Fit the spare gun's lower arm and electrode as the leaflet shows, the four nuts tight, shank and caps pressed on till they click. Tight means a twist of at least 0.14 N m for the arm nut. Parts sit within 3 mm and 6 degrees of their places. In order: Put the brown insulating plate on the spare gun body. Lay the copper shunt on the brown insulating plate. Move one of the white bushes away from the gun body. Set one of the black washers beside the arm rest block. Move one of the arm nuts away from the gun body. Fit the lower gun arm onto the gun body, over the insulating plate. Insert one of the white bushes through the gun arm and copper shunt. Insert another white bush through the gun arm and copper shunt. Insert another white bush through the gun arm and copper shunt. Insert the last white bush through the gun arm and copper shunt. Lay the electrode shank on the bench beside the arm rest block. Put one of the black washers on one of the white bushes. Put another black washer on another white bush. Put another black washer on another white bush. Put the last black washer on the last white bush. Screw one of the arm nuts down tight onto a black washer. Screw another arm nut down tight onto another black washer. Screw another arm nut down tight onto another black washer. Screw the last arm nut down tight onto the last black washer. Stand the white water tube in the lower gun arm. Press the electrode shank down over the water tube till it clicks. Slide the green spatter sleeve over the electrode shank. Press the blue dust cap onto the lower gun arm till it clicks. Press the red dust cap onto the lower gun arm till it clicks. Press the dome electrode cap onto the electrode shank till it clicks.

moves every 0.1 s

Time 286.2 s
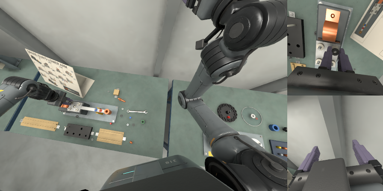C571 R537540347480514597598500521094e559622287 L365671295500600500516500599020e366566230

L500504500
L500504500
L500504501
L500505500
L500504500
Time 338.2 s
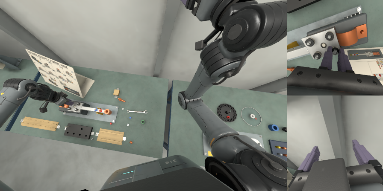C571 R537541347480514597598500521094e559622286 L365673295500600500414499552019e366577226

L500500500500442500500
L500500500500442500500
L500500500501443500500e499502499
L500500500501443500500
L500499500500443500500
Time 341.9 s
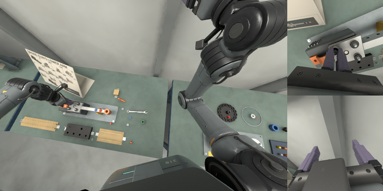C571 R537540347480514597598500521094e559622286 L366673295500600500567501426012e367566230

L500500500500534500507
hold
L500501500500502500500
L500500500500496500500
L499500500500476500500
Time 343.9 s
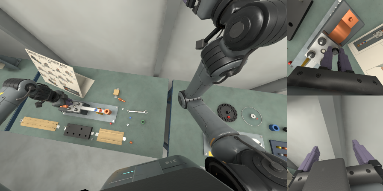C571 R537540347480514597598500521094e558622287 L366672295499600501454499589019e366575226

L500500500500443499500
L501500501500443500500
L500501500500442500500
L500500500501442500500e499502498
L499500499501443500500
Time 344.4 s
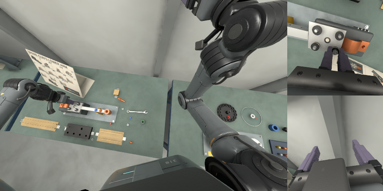C571 R537540347480514597598500521094e559622286 L366673295499600500400499499019e366578226

L500500500500443500500
L500501500500443499500
L500500501501447500481
L500500500500467500500
L500501500500488500500
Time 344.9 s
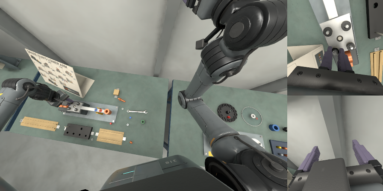C571 R537540347480514597598500521094e558622287 L366672295499600500441500419019e366581226

hold
hold
hold
L500500500500505500500
L500500500500525500500
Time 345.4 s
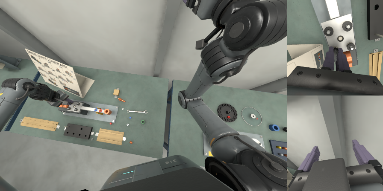C571 R537540347480514597598500521094e558622287 L365672295499600500440500420012e366581225

L500500500500546500500e499493501
L500500500500555500500
L500500499499557500500
L500501499499557500500
L500501499500557501500
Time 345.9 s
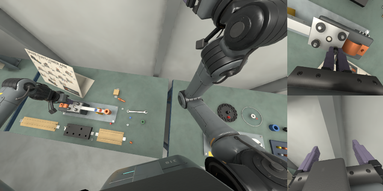C571 R537539347480514597598500521094e558621287 L366672295500600500400500505012e366578226

L500501499500558501500e500493501
L499501499499558501500
L499501499499557501500
L499501500500557501500
L499501500500558501500
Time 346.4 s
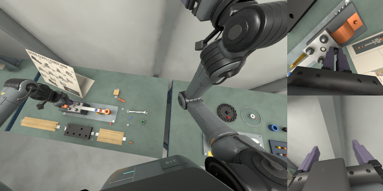C571 R537541347480514597598500521094e559622286 L366673295500600501458499591012e366576227

L499501500500558501500e500491502
L499501500500558501500
L499501500500558501500
L499501500500558501500
L499501501500558501500
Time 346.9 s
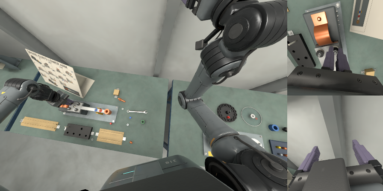C571 R537540347480514597598500521094e559622286 L366673294500600500562500579012e366572228

L499501501500558501500
L499501501500558500500e501492504
L499501501500558500500
L499501501500558501500
L500501501500558501500
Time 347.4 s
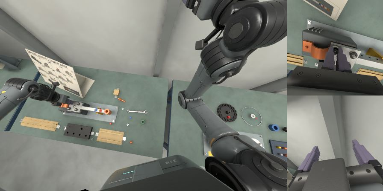C571 R537540347480514597598500521094e559622286 L366673294500600500598500482012e366569229

L500501501500558501500
L500501501500558501500e503491504
L500501501500554501510
L500501501500534500507
L500501501500513500500
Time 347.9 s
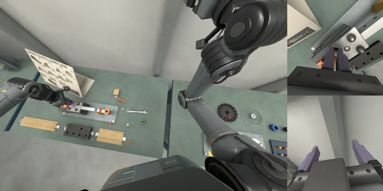C571 R537539347480514597598500521094e558621287 L365672295500600500544500410012e367565231

hold
hold
hold
hold
hold
L501501500500476500500
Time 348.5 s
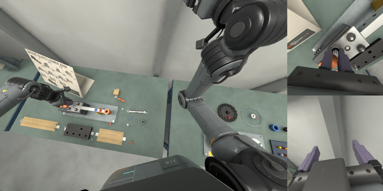C571 R537539347480514597598500521094e558621287 L365672295500600500541500409019e367565231

L501501499500453500500
L501501500501445500500
L501501501501444500500e498505498
L501501501501444500500
L501501501501445500500
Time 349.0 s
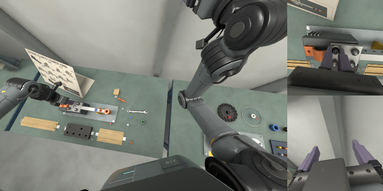C571 R537540347480514597598500521094e558621287 L365672294499600500599501483019e366568229

L501501501500445500500
L500501501500445500500
L500501501501445500500
L500501501501448500496
L499501501500468500500e501500500
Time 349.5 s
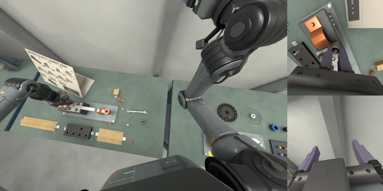C571 R537540347480514597598500521094e558621287 L366672294500600500565500576019e366572228

L500501501500489500500
L500502501
L500503500
L500503500500501500485
hold
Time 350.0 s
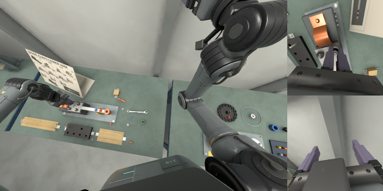C571 R537540347480514597598500521094e559622286 L365673295500600500557500582013e366572228

hold
L500504500500503500500
L500504500500519500500
L500504500500536501500
L500503499500544501500
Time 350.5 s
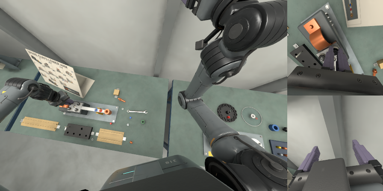C571 R537540347480514597598500521094e559622286 L365673295500600500581500558012e366572229

L500503499500544500500
L500502499500537500500
L500501499500530501500
L500500499500527501500
L500499499500526500500
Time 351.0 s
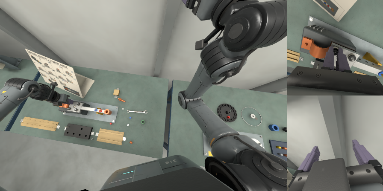C571 R537540347480514597598500521094e559622286 L366673295500600501600500501012e366570229

L500499499500517500500
hold
hold
L500500499500520500500e500494502
L500501499499536500500
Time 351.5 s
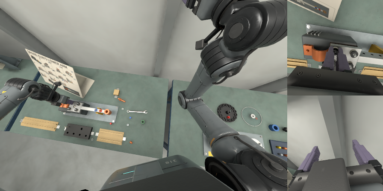C571 R537540347480514597598500521094e559622286 L366673295500600501596500473012e366569229

L499501499499527501500
hold
L499501499500503500500
hold
hold
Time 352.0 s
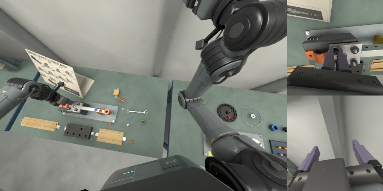C571 R537540347480514597598500521094e558622286 L366673295500600500591500458012e366568230

L499501499500520501500
L499501499500536501500
L499501499500527501500
hold
hold
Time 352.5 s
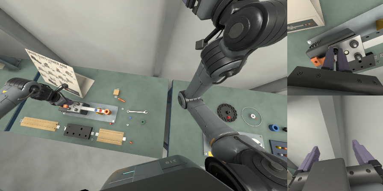C571 R537540347480514597598500521094e558622286 L366673295500600501571501430012e367567230

hold
L499501499500517501500
L499501499500529501500
L498501499500522501500
hold
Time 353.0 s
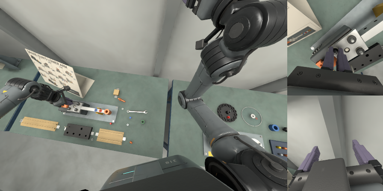C571 R537540347480514597598500521094e558622286 L366673295500600501549501413013e367566230

hold
hold
L499500500500500500500
hold
hold
hold
L500500500
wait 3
L500500500500500500510
L500500500500500500507
hold
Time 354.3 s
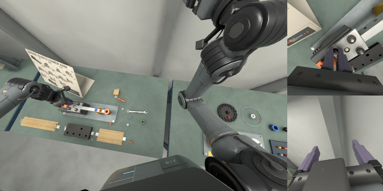C571 R537540347480514597598500521094e558622286 L366673295500600501549501413017e367566231

hold
L500499500
L499494500500501500500
L500488497500500500500
L506483485499495500500
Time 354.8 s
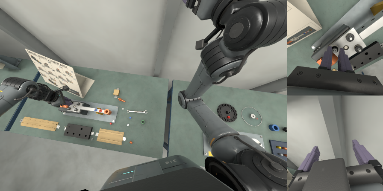C571 R537540347480514597598500521094e558622286 L366669293500600501550501413020e366565229

L513482471499489500504
L518489461500485500500
L521498456500484500500
L523504455500483500500
L523507455500483500500
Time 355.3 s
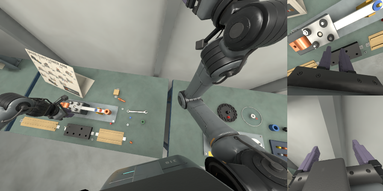C571 R537540347480514597598500521094e558622286 L377666271499600501573501431024e361565209

L522510455500483499500
L521513455500483499500
L521515456499483500500
L521517458499484500500
L520520459500484499500
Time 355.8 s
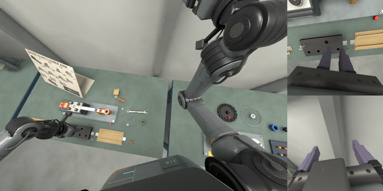C571 R537540347480514597598500521094e558622286 L388674247499600500591501458024e360570190

L519524459500484499500
L519528461500486500500
L517531466500487500500
L514535472500489500500
L510537478500492500500
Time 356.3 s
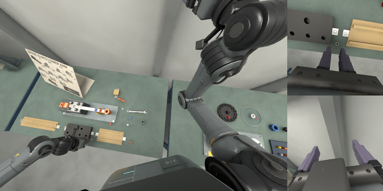C571 R537540347480514597598500521094e558622287 L397692228499600500598501481024e361572184

L506530488501496500500
L502519496501498500500
L500509499
hold
hold
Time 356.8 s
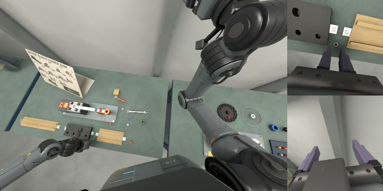C571 R537540347480514597598500521094e559622286 L398699226499600500599501484024e360574189

hold
L500503504500502500500
L501508507500503500500
L501514507
L501517505499502499500e501512513
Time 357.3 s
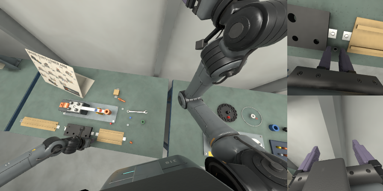C571 R537540347480514597598500521094e559622286 L398703228500600500598500481024e360576194

L500514502e501510508
L500509500e501506505
L500504501
hold
hold
L500501500500500500476
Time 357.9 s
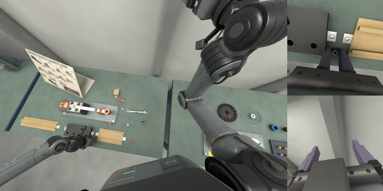C571 R537540347480514597598500521094e559622286 L399707229500600500598500480024e361579196

hold
hold
hold
hold
hold
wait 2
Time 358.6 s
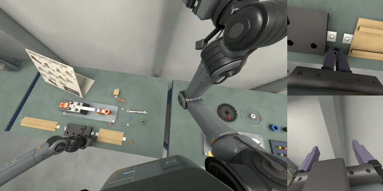C571 R537540347480514597598500521094e559622286 L399707229500600500598500480012e361579196

L499494501500497500500
L498487503500492500500
L496481509500479500500
L494478516500465500500
L492479519500458500500
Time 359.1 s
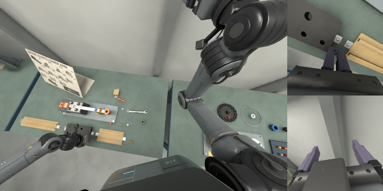C571 R537540347480514597598500521094e558622286 L396698234500600500598500520012e360576193

L492480519500456500500
L492481519499455500500
L492482520500454500500
L492483520500454500500
L492484520500454500500
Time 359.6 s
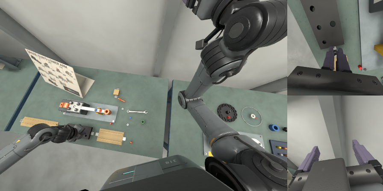C571 R537540347480514597598500521094e558622286 L392688245500600501548499588012e360574193

L492484520500454500500
L492485520499454500500
L492485520499455500500
L492485520500455500500
L492486520500454500500
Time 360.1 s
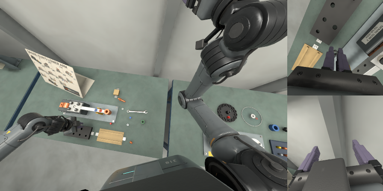C571 R537540347480514597598500521094e559622286 L388679256500600500464500593012e360574197

L492486519500454500500
L492486520500454500500
L492487520500455500500e500495514
L492487519500455500500
L492487520500454500500
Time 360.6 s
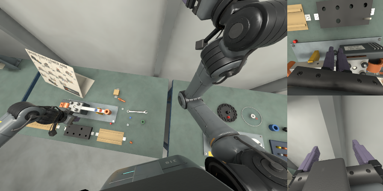C571 R537540347480514597598500521094e559622286 L383672266500600500406500533012e360572203

L492489519499454500500
L492489520500455500500
L492490520500455500500
L492492519500455500500e502499516
L493495519500456500500e502497515
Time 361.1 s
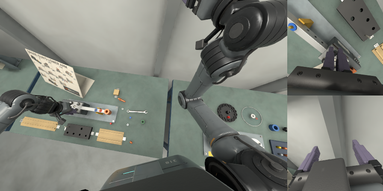C571 R537540347480514597598500521094e559622286 L379666277500600500414500450012e361572211

L493499518500460501500
L495505511500473500500
L498510504500488500500
hold
L500502501
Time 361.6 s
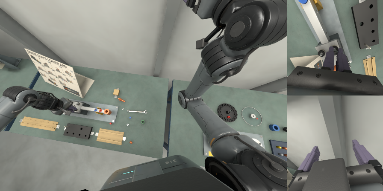C571 R537539347480514597598500521094e558621287 L377669281500600500435500424012e362573216

L500500501501500500500
hold
hold
hold
L500501499
L500503499499500500500
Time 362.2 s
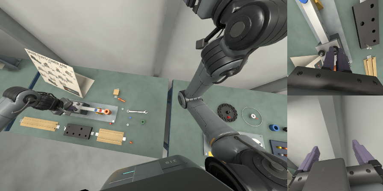C571 R537539347480514597598500521094e558621287 L377669281500600500435500424012e362573215

L500504500
L501504500
L500504500
L500504500
hold
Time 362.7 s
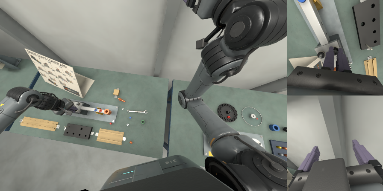C571 R537539347480514597598500521094e558621287 L377671281500600500435499424012e362574216

hold
L500501500500524500500
L500501500500549500500
L500501500500557499500
L500501500500558499500e500495501
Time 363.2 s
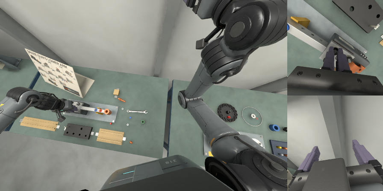C571 R537540347480514597598500521094e558621287 L377671281500600500402500482012e362574216

L500501500500558500500
L501501500500558500500
L501500500500558500500
L501500500500558500500
L501500500500558499500e500495502
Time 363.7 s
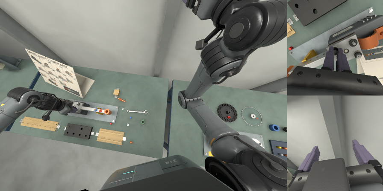C571 R537540347480514597598500521094e559622286 L377671281500600500440500580012e362573217

L501500500500559499500
L502500499500559500500
L502500499500558500500
L502500499499558499500e500495503
Re500500500 L502500499499558499500
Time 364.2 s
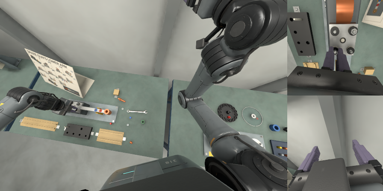C571 R537539347480514597598500521094e558621287 L377670282500600500545500589012e362569217

L502500499500558499500
L502500498500558500500
L501500498499558500500
L501500498499558499500
L501500498499558499500
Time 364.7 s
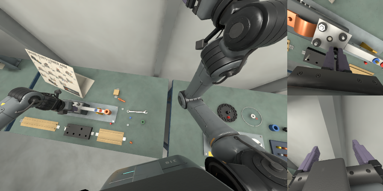C571 R537540347480514597598500521094e559622286 L377672282500600500600500500012e363568218

L501500498499558500500
L501500498499558500500
L500500498499558499500e501495502
L500500498500558499500
L500500498500554500510
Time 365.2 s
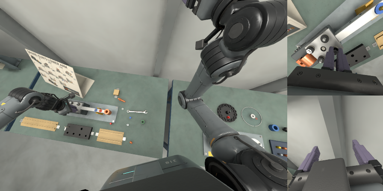C571 R537540347480514597598500521094e559622286 L377672282500600500546500411012e363567219

L500500498499534500507
hold
hold
L500500499500500500500
hold
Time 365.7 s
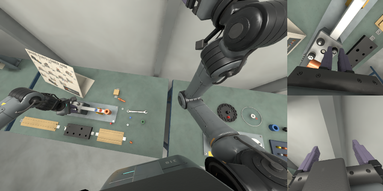C571 R537540347480514597598500521094e559622286 L377672281500600500527500404019e363566219

L500499501500496500500
L500499500500475500500e500498500
L500500500500454500500
L500501500500445500500
L500501499500443500500
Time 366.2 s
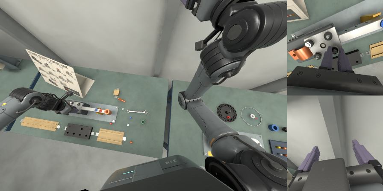C571 R537541347480514597598500521094e559623286 L377672281500600500582500442019e363568219

L500500500500442500500
L499500500500442500500e499503499
L500500500500443501500
L500499500500443501500
L500500500500443500500
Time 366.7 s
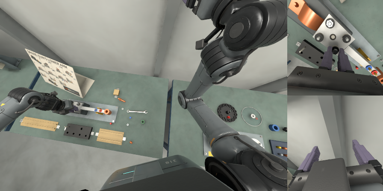C571 R537540347480514597598500521094e558622287 L377672281500600500589500546019e362569218

L500500500500443500500e500501501
L500500500500442500500
L500500501500443500500
L500500500500443500500
L500500500500443500500
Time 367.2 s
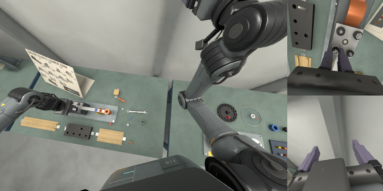C571 R537540347480514597598500521094e559622286 L377672281500600500500500600019e362571217

L500500500500443500500e500502501
L500500500500442500500
L500500500500442500500
L500500499500443500500
L500500500500443500500e500501500
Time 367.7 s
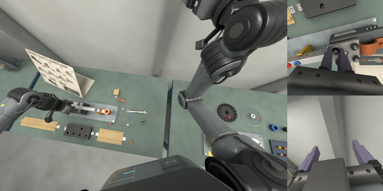C571 R537540347480514597598500521094e559622286 L377672281500600500411500546019e362573216

L500500500500443500500
L500499501500443500500
L500500500500443500500
L500500500500442500500
L500500500500446500481e500501500
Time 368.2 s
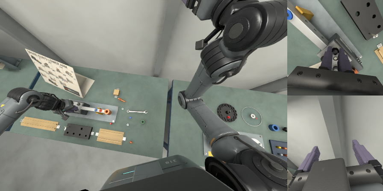C571 R537540347480514597598500521094e559622286 L377672281500600500418500443019e362575216

L500500500500467500500
L500500501500489500500
hold
hold
hold
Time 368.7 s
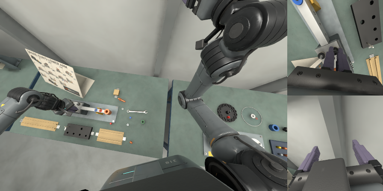C571 R537540347480514597598500521094e559622286 L377672281500600500430500428012e362575216

L500500499500504500500
L500500499500524500500
L500500499500546500500
L500500500500556500500
L500500500500557499500e500495502
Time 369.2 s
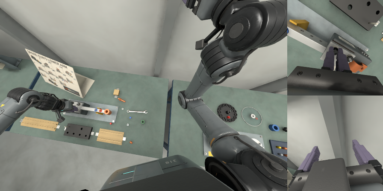C571 R537540347480514597598500521094e559622286 L377672281500600500401500489012e362574216

L501500500500557500500
L501500500500557500500
L501500500499557500500
L501500499500557500500e500496503
L501500499500558499500
